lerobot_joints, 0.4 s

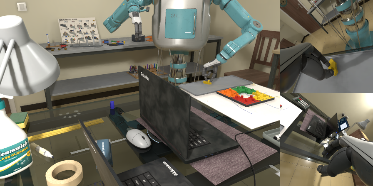R joints 36 46 -24 131 46 -94 33, 439 -230 290, 0 0 -100, 97 26 0, 31, tips 15 24 124, 24 70 125, 6 70 125. L joints 33 44 -56 91 87 -66 -81, 349 188 34, 0 0 -100, 30 96 0, 4, tips 15 -32 125, 16 -60 126, 7 -43 74. Torso joints 363. Base. Camera 1711 6 469, -91 -16 -37, -17 99 -1
{"right_j1.pos": 35.9, "right_j2.pos": 46.2, "right_j3.pos": -23.5, "right_j4.pos": 131.0, "right_j5.pos": 45.7, "right_j6.pos": -93.8, "right_j7.pos": 32.6, "right_grip.pos": 33, "right_thumb_x.pos": 15.2, "right_thumb_y.pos": 23.8, "right_thumb_z.pos": 124.0, "right_index_x.pos": 23.6, "right_index_y.pos": 70.3, "right_index_z.pos": 124.9, "right_middle_x.pos": 6.1, "right_middle_y.pos": 70.3, "right_middle_z.pos": 125.0, "left_j1.pos": 32.7, "left_j2.pos": 44.3, "left_j3.pos": -55.8, "left_j4.pos": 91.4, "left_j5.pos": 86.7, "left_j6.pos": -66.4, "left_j7.pos": -80.9, "left_grip.pos": 4, "left_thumb_x.pos": 15.3, "left_thumb_y.pos": -32.2, "left_thumb_z.pos": 124.6, "left_index_x.pos": 15.7, "left_index_y.pos": -59.7, "left_index_z.pos": 126.0, "left_middle_x.pos": 6.6, "left_middle_y.pos": -43.3, "left_middle_z.pos": 74.3, "t1.pos": 362.9, "forward.pos": 0.0, "left.pos": 0.0, "turn_left.pos": 0.0}

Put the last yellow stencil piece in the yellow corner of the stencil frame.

{"right_j1.pos": 35.9, "right_j2.pos": 46.2, "right_j3.pos": -23.5, "right_j4.pos": 131.0, "right_j5.pos": 45.7, "right_j6.pos": -93.8, "right_j7.pos": 32.6, "right_grip.pos": 33, "right_thumb_x.pos": 15.3, "right_thumb_y.pos": 23.6, "right_thumb_z.pos": 123.9, "right_index_x.pos": 23.6, "right_index_y.pos": 70.4, "right_index_z.pos": 124.9, "right_middle_x.pos": 6.1, "right_middle_y.pos": 70.3, "right_middle_z.pos": 124.9, "left_j1.pos": 32.5, "left_j2.pos": 44.0, "left_j3.pos": -55.9, "left_j4.pos": 90.7, "left_j5.pos": 86.7, "left_j6.pos": -66.1, "left_j7.pos": -81.6, "left_grip.pos": 0, "left_thumb_x.pos": 15.2, "left_thumb_y.pos": -36.6, "left_thumb_z.pos": 124.0, "left_index_x.pos": 15.9, "left_index_y.pos": -52.5, "left_index_z.pos": 124.8, "left_middle_x.pos": 6.5, "left_middle_y.pos": -43.3, "left_middle_z.pos": 73.3, "t1.pos": 363.0, "forward.pos": -0.1, "left.pos": -0.1, "turn_left.pos": 0.0}
